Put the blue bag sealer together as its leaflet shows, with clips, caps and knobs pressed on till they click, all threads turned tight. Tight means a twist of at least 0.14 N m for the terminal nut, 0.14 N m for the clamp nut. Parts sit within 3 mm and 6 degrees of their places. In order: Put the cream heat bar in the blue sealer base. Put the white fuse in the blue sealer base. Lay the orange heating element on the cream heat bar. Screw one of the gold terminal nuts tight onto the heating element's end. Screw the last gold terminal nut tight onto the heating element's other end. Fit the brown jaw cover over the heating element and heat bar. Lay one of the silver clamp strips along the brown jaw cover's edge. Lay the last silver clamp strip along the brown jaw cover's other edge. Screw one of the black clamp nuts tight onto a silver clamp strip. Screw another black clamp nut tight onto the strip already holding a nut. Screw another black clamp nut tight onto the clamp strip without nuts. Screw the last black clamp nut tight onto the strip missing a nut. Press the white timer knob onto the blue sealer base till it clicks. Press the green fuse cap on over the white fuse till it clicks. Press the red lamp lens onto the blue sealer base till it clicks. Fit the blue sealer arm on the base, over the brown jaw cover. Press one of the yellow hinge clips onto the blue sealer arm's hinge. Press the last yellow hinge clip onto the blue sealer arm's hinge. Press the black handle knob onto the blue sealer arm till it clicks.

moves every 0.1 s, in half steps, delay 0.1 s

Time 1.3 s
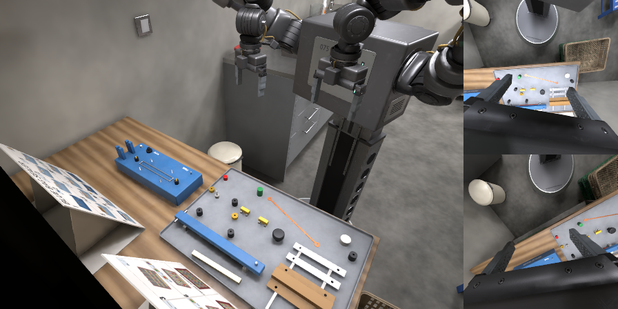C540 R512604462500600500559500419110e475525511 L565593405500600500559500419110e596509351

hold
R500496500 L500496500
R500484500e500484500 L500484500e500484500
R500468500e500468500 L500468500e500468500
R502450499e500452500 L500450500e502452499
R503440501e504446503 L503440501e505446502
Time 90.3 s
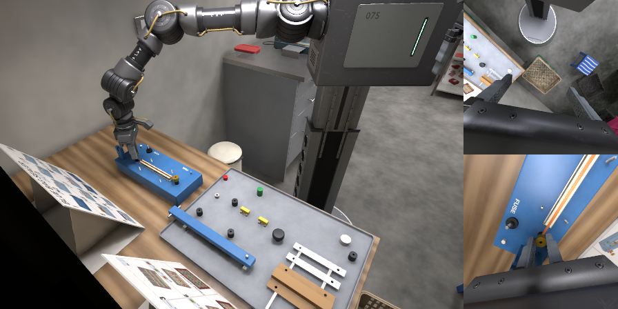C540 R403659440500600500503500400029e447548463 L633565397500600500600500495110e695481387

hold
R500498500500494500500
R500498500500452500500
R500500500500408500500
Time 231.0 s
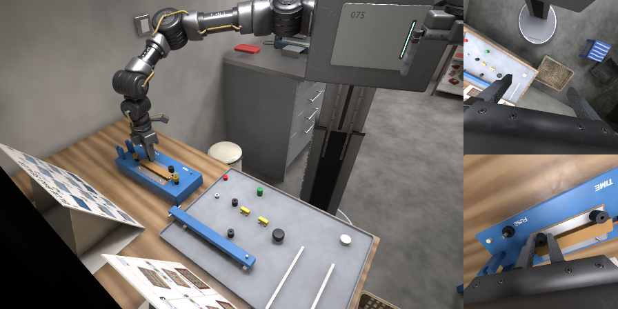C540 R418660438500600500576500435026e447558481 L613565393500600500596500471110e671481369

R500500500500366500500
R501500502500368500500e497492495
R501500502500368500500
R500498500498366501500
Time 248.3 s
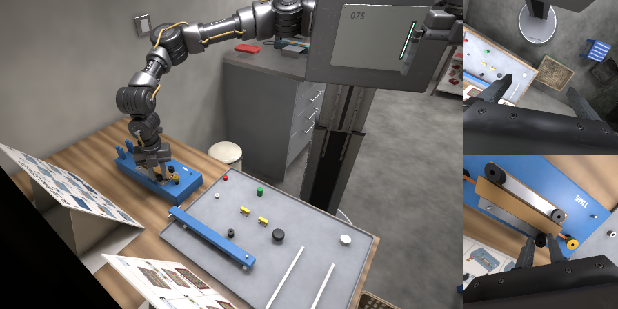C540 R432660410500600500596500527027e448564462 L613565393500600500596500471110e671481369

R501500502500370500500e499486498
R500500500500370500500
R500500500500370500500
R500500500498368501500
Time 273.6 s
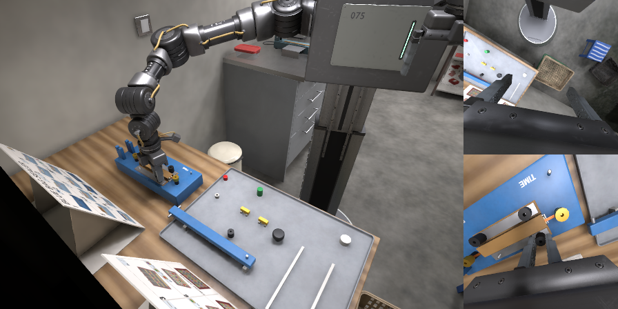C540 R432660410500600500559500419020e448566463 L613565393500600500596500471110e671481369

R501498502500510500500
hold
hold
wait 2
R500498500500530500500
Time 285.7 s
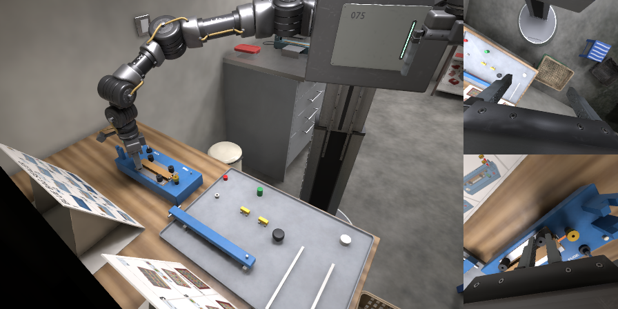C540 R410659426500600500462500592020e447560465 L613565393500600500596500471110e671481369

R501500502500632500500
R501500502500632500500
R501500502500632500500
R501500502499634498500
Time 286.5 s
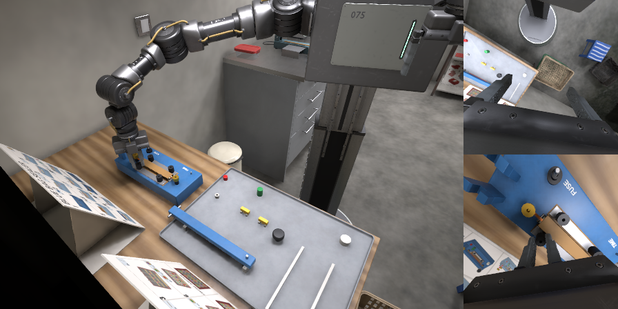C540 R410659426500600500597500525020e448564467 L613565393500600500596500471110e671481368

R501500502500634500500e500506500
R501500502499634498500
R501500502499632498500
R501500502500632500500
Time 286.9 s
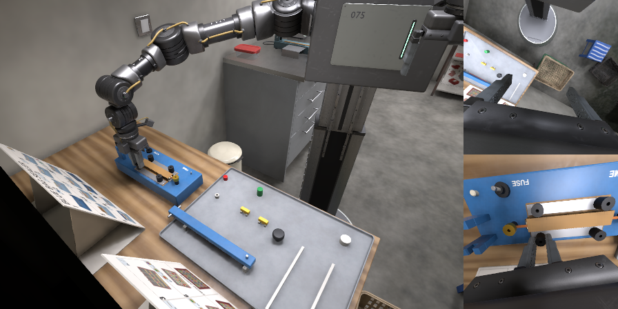C540 R410659426500600500583500444020e448565467 L613565393500600500596500471110e671481369

R500500500500632500500
R500500500499626498510
R500500500499584498506
R500500500500538500500
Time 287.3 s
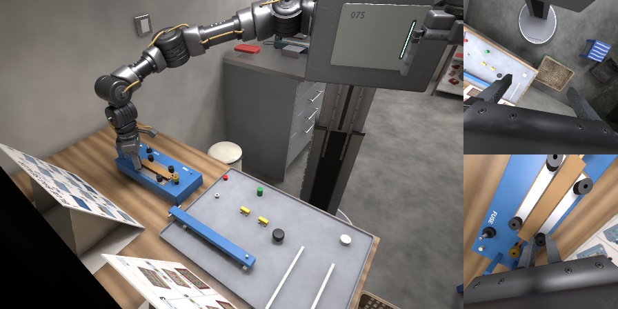C540 R410659426500600500513500401020e448568467 L613565393500600500596500471110e671481369

hold
R500498500500492500500
R500498500500452500500
R500498500500408500500
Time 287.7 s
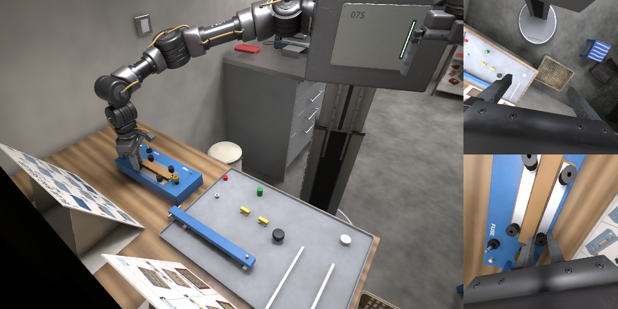C540 R410659426500600500497500400026e448568467 L613565393500600500596500471110e671481369

R502500499500378500500
R502500499498370501500e495484503
R502500499500368500500
R501498502500368500500
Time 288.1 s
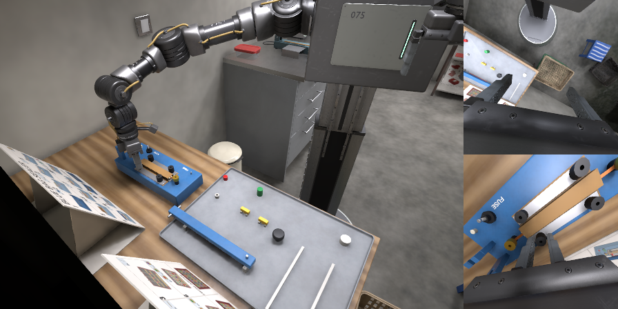C540 R410659426500600500559500420026e448567467 L613565393500600500596500471110e671481369

R502498499500370500500
R500500500500370500500
R500500500500370500500
R501500502500368500500
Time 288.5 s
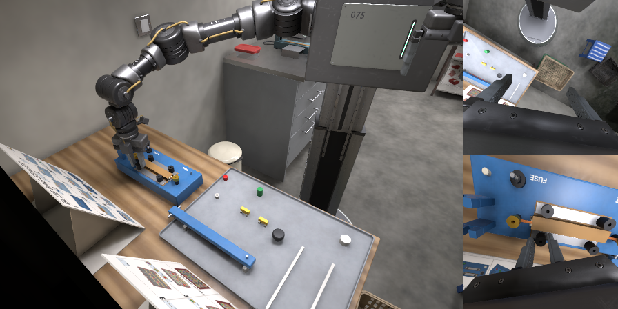C540 R410659426500600500600500491026e448565467 L613565393500600500596500471110e671481369

R500500500500368500500
R500500500500370500500
R500500500500368500500e497482495
R501498502498368501500
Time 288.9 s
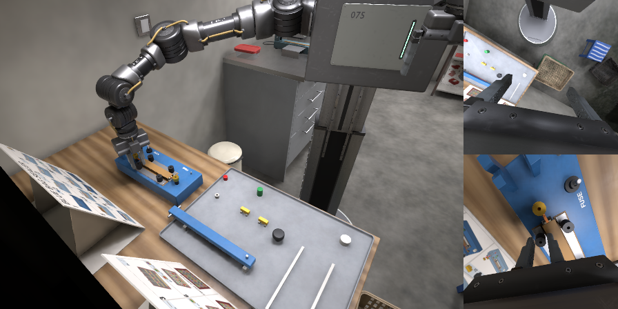C540 R410659426501600500572500569026e447563466 L613565393500600500596500471110e671481369

R501498502498368501500
R501498502498370501500
R500500500501370502500
R499500498501368502500
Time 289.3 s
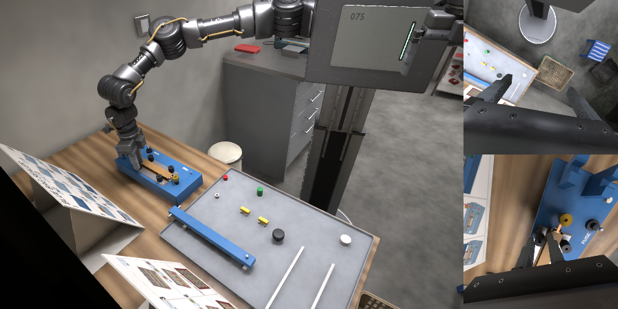C540 R410659427500600500497500600026e447560466 L613565393500600500596500471110e672481369

R499500498500368500500
R500500500500370500500
R500500500500370500500
R501500502500368500500
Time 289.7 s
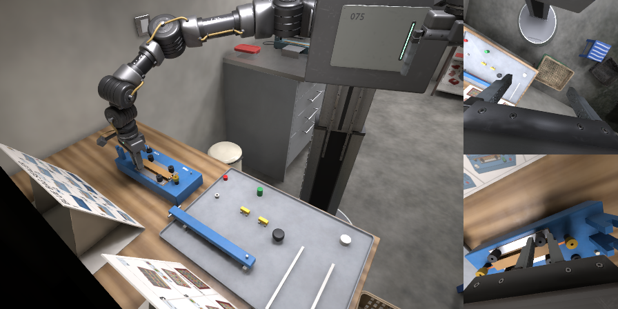C540 R410659426500600500423500564026e447559465 L613565393500600500596500471110e672481369

R500498500500368500500e501484493
R500498500498368501500
R501500497500370500500
R502500499500378500500
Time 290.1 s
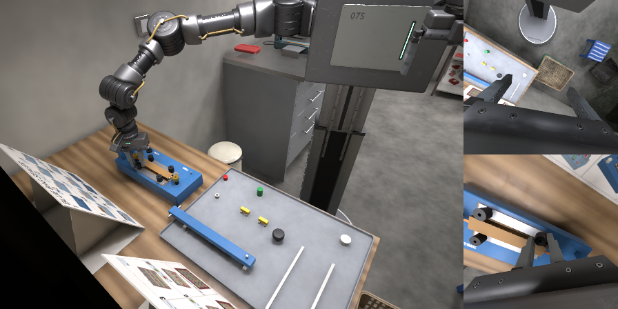C540 R410659426500600500401500484026e447556464 L613565393500600500596500471110e671481369

R502500499500416500500
hold
hold
hold
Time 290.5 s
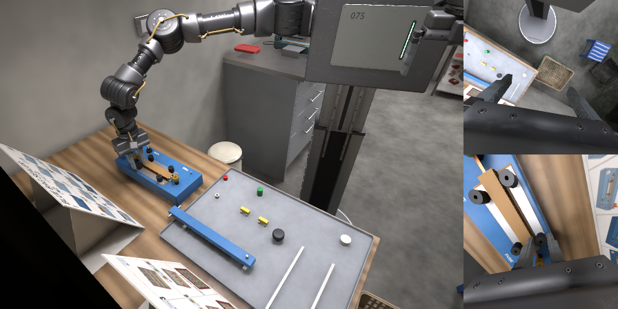C540 R410659426500600500426500432026e447555463 L613565393500600500596500471110e671481369

R500498500500500500489
hold
hold
hold
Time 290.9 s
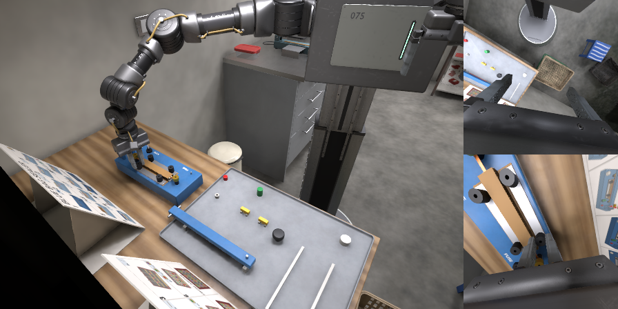C540 R410659426500600500427500432020e447555463 L613565393500600500596500471110e671481369

R500500500500508500500
R500500500500548500492
R500500500500592500500
R500500500500622500500
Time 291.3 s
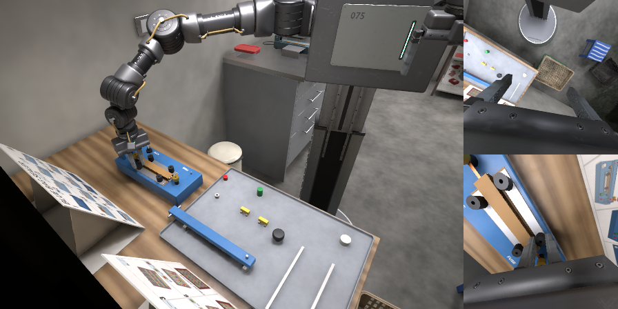C540 R410659426500600500416500446020e447555463 L613565393500600500596500471110e671481369

R500500500500630500500
R500500500500632500500
R500500500500632500500e502504504
R500498500500632500500
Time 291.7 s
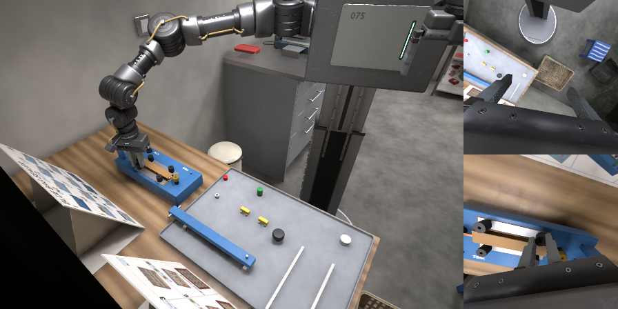C540 R410659426500600500403500526020e447558465 L613565393500600500596500471110e671481369

R498498501500630500500
R498498501500632500500
R498498501500632500500
R498498501500632500500
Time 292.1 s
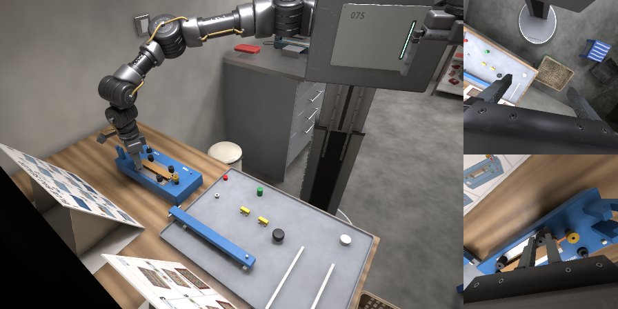C540 R410659426500600500455500589020e447559465 L613565393500600500596500471110e671481369

R498498501500632500500
R499498503500632500500
R499498503500632500500
R499498503500632500500
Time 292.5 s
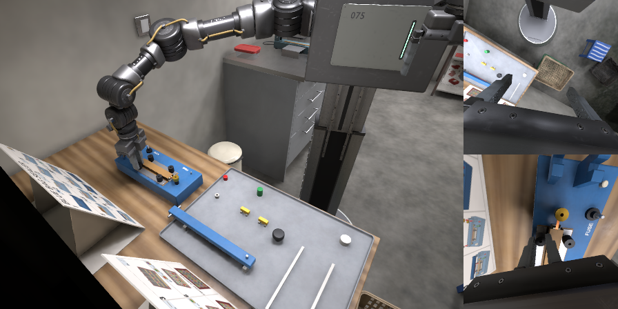C540 R410659426500600500538500593020e447562466 L613565393500600500596500471110e671481369

R499498503500632500500
R499498503500632500500e501504502
R499498503500632500500
R501498502500632500500
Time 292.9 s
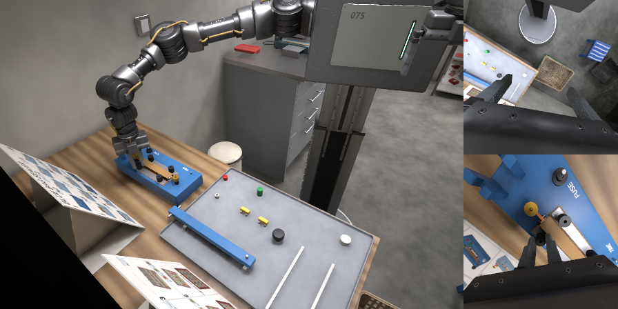C540 R410659426500600500594500533020e447564466 L613565393500600500596500471110e671481369

R501498502500634500500
R501498502500632500500
R501498502500632500500
R501498502500630500500
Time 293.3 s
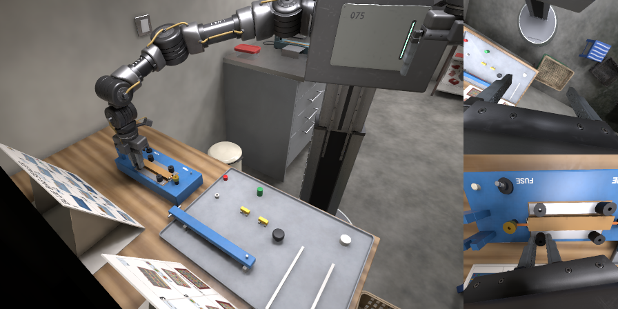C540 R410659426500600500587500451020e448565467 L613565393500600500596500471110e671481369

R501498502500632500500
R501498502500632500500
R501498502500624500510
R501498502500584500506
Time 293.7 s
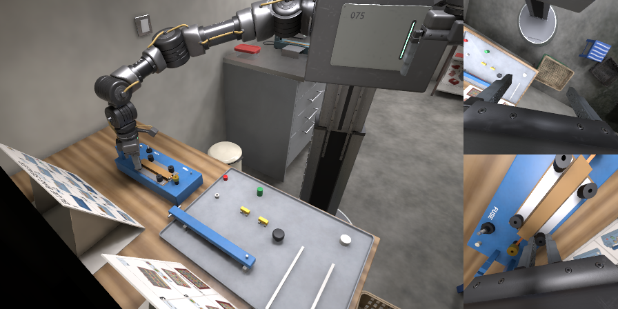C540 R410659426500600500520500402020e448568467 L613565393500600500596500471110e671481369

R501498502500538500500
hold
R502498499500494500500
R501500497500454500500e499490498
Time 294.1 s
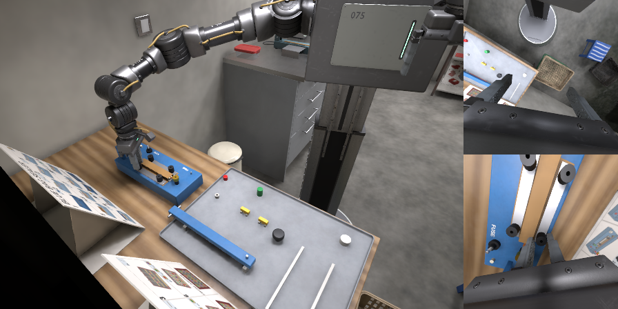C540 R410659427500600500494500400026e448569467 L613565393500600500596500471110e671481369

R500500500500408500500
R500500500500378500500
R501498502500370500500
R502498499500368500500
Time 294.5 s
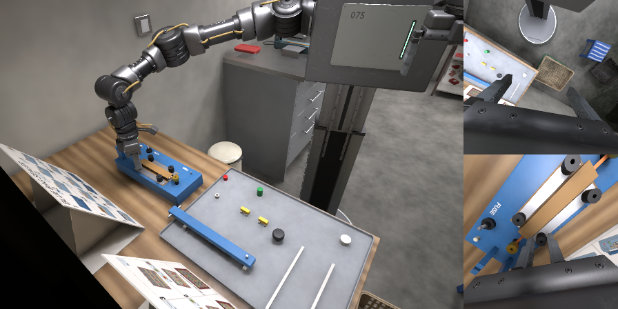C540 R410659427500600500549500413026e448567467 L613565393500600500596500471110e671481369

R500498500500370500500
R502500499500368500500
R500500500500368500500
R500500500500368500500e498484496
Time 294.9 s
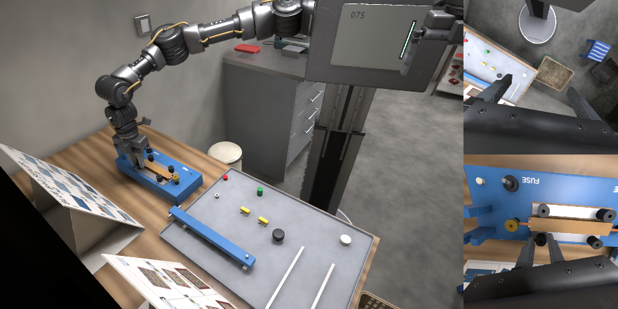C540 R410659426501600500598500479026e448565467 L613565393500600500596500471110e671481369

R500500500500368500500
R501498502500370500500
R501498502498370501500
R500500500498370501500
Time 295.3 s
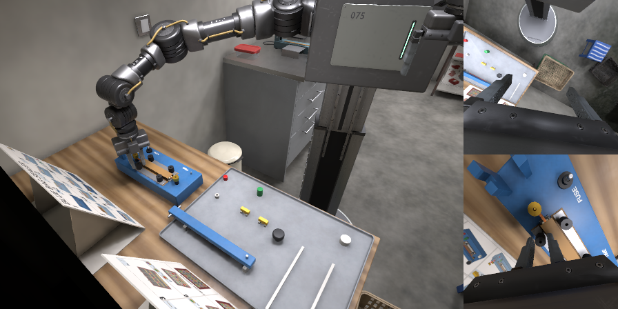C540 R410659426501600500580499559026e447563466 L613565393500600500596500471110e671481369

R500500500498368501500
R500500500501370502500
R500498500501368502500
R500500500500368500500
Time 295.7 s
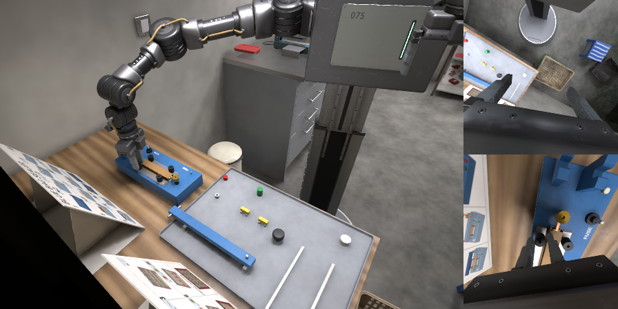C540 R410659427500600500509500600026e447561466 L613565393500600500596500471110e671481369

R500500500500370500500e499484494
R500500500500368500500
R500498500498368501500
R500500500500368500500
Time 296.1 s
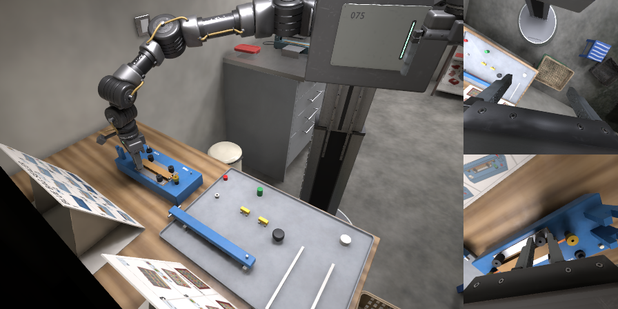C540 R410659426500600500431500573026e447559465 L613565393500600500596500471110e671481369

R500500500500370500500
R501500497500370500500
R500498500500368500500
R502498499498368501500
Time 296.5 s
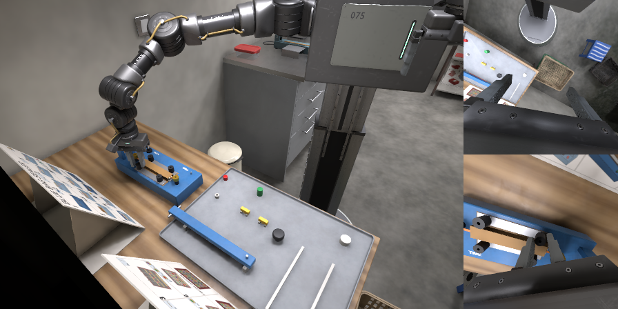C540 R410659426500600500400500497026e447557464 L613565393500600500596500471110e671481369

R500500500500376500500
R501500502500416500500
R500500500500460500500
hold
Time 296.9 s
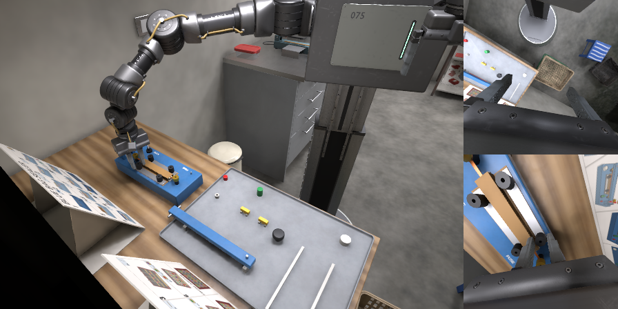C540 R410659426500600500424500435026e447555463 L613565393500600500596500471110e671481369

hold
hold
R500498500500500500489
hold
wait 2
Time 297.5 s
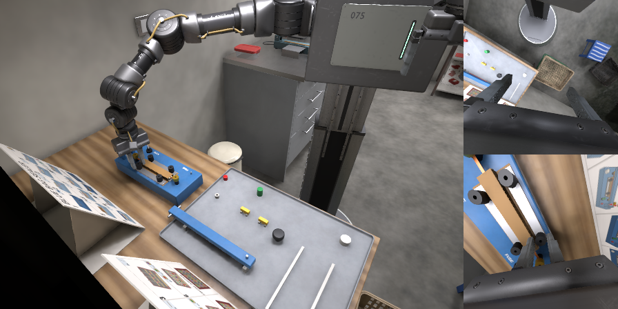C540 R409659426500600500425500434021e447555463 L613565393500600500596500471110e671481369

R502500499500500500492
hold
R502500499500526500500
R500500500500570500500
R500500500500610500500e501502502
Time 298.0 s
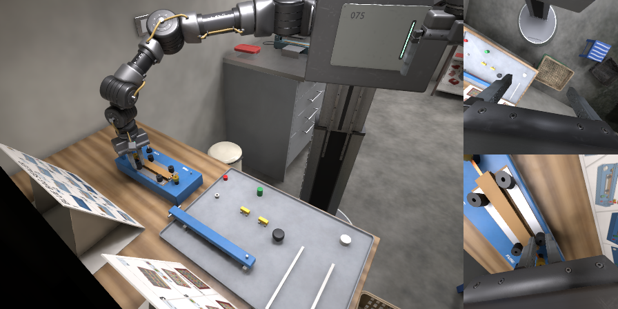C540 R410659426500600500419500441020e447555463 L613565393500600500596500471110e671481369

R500500500500628500500
R500500500500630500500
R500500500500632500500
R500500500500632500500
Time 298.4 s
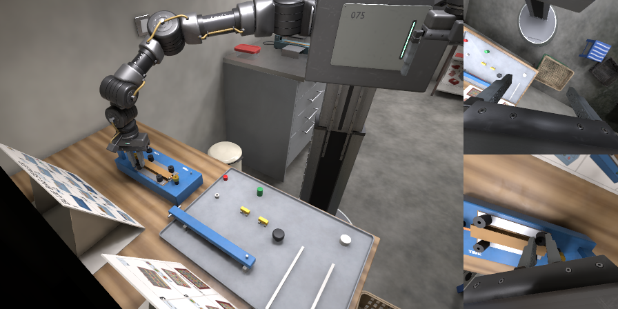C540 R410659427500600500401500517020e447557464 L613565393500600500596500471110e671481369

R500500500500632500500
R498500501500630500500
R498500501499632498500
R498500501500632500500
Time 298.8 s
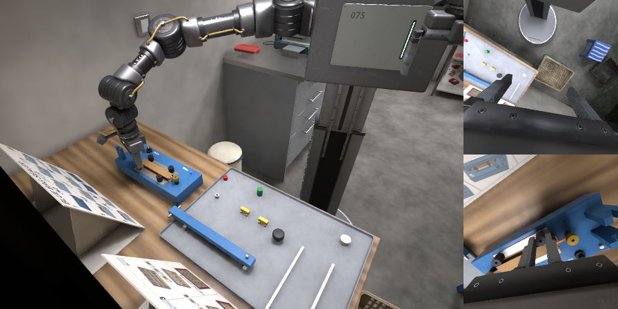C540 R410659426500600500447500585020e447559465 L613565393500600500596500471110e671481369

R498500501500634500500
R498500501500632500500
R498500501500632500500
R499498503500632500500
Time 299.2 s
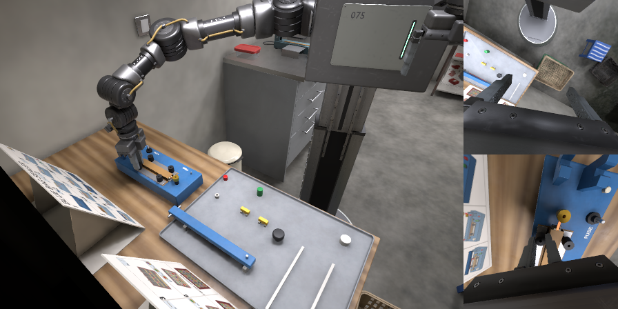C540 R410659426500600500530500596020e447562466 L613565393500600500596500471110e671481369

R499498503500630500500e499504503
R499498503500632500500
R499498503500632500500
R499498503500632500500
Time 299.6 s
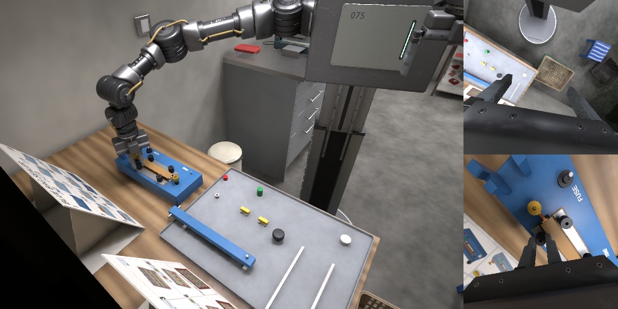C540 R410659426500600500591500541020e447563466 L613565393500600500596500471110e671481369

R499498503500632500500
R499498503500630500500
R501498502500630500500
R501498502500630500500
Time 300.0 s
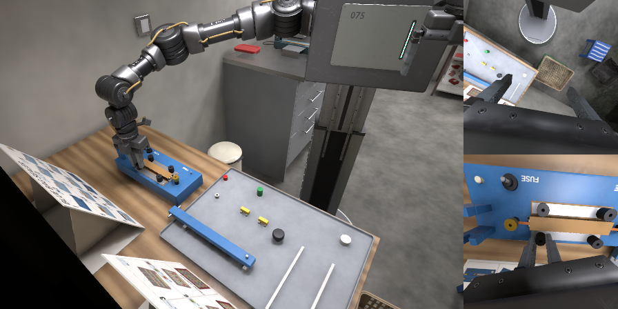C540 R410659426500600500591500458020e448565467 L613565393500600500596500471110e671481369

R501498502500630500500
R501498502499632498500e500506500
R501498502499632498500
R501498502499606498510
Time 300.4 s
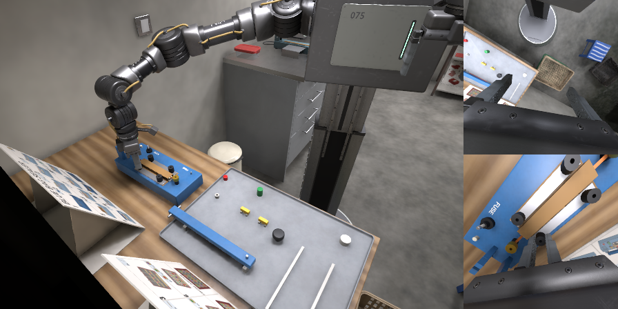C540 R410659426500600500529500404020e448567467 L613565393500600500596500471110e671481369

R501498502500560500506
R501498502500522500500
hold
R502500499500474500500
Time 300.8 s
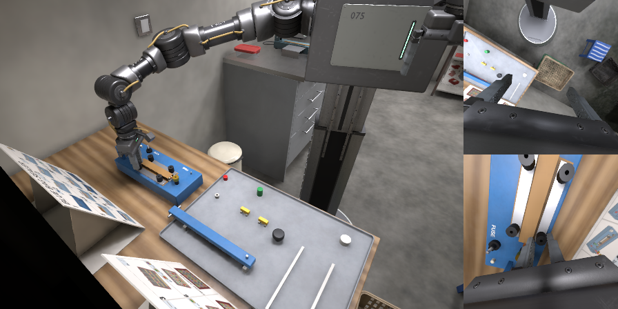C540 R410659427500600500492500400026e448568467 L613565393500600500596500471110e671481369

R501500497500428500500
R501500497500390500500
R502498499500372500500
R501500502500370500500
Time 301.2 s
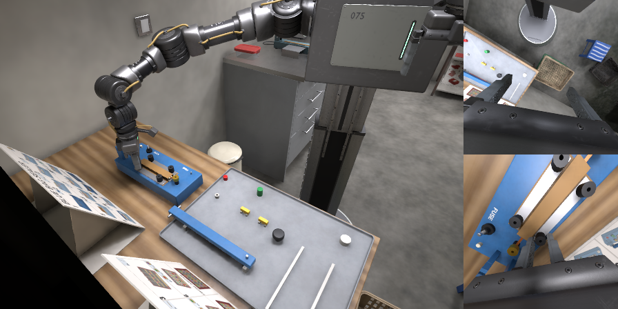C540 R410659426500600500538500408026e448568467 L613565393500600500596500471110e671481369

R501498502500368500500
R501500502500370500500
R500500500500368500500e497482495
R500500500500370500500
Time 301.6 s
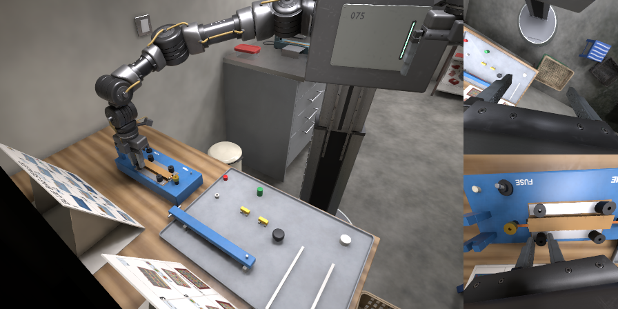C540 R410659426500600500595500468026e448566467 L613565393500600500596500471110e671481369

R500498500500368500500
R501498502500370500500
R501500502500370500500
R500500500498370501500
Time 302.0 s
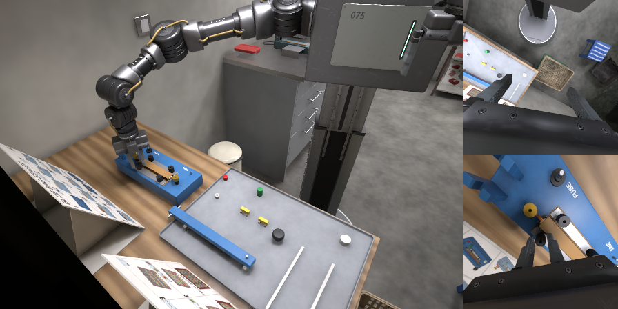C540 R410659427501600500587499550026e447563466 L613565393500600500596500471110e671481369

R500500500498370501500
R500498500498368501500
R501500502501368502500
R500500500501370502500
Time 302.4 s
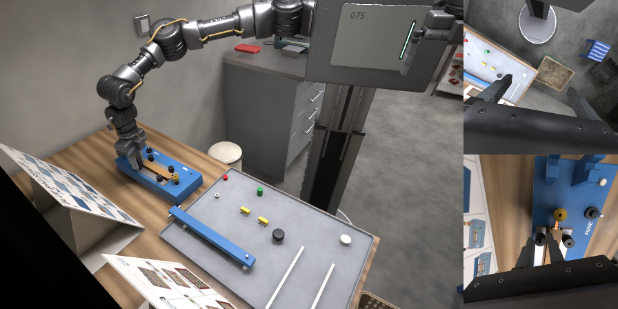C540 R410659427501600500521500598026e447562466 L613565393500600500596500471110e671481369

R500500500500368500500
R500498500500370500500
R500500500500370500500e498482492
R500500500498370501500
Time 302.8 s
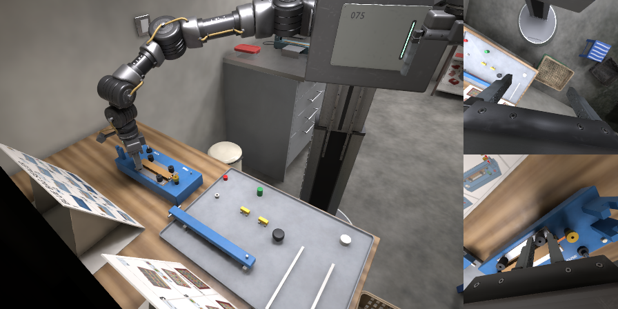C540 R410659427500600500440500580026e447560465 L613565393500600500596500471110e671481369

R500498500498370501500
R500498500500368500500
R500500500500368500500
R501500497500370500500
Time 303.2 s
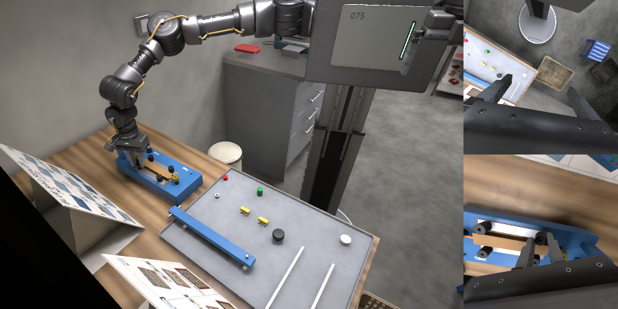C540 R410659427500600500400500508026e447557464 L613565393500600500596500471110e671481369

R502500499500370500500
R502500499500394500500
R500498500500438500500
hold
